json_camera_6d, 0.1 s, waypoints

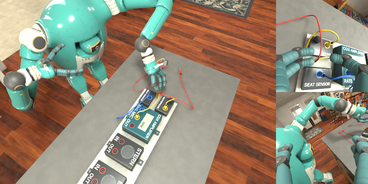R -300 -149 830, 73 -45 51, 57 82 -9, 126, tips 0 -75 146, 12 74 147, -12 74 147. L 119 -16 926, 42 88 24, -41 41 -81, 29, tips 0 24 130, 12 -22 131, -12 -23 131. Base. Camera 849, 1 -59 -81
{"right": {"position": [-0.300, -0.149, 0.830], "rotation": [0.371, -0.358, -0.857, 0.570, 0.816, -0.094], "gripper": 0.126, "thumb": [0.000, -0.075, 0.146], "index": [0.012, 0.074, 0.147], "middle": [-0.012, 0.074, 0.147]}, "left": {"position": [0.119, -0.016, 0.926], "rotation": [0.813, -0.242, -0.530, -0.408, 0.413, -0.814], "gripper": 0.029, "thumb": [0.000, 0.024, 0.130], "index": [0.012, -0.022, 0.131], "middle": [-0.012, -0.023, 0.131]}, "base": [0.000, 0.000, 0.000]}

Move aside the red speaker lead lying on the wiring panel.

{"right": {"position": [-0.301, -0.148, 0.830], "rotation": [0.371, -0.358, -0.857, 0.570, 0.816, -0.094], "gripper": 0.126, "thumb": [0.000, -0.075, 0.146], "index": [0.012, 0.074, 0.147], "middle": [-0.012, 0.074, 0.147]}, "left": {"position": [0.128, 0.001, 0.932], "rotation": [0.809, -0.243, -0.535, -0.413, 0.412, -0.812], "gripper": 0.029, "thumb": [0.000, 0.024, 0.130], "index": [0.012, -0.022, 0.131], "middle": [-0.012, -0.022, 0.131]}, "base": [0.000, 0.000, 0.000]}
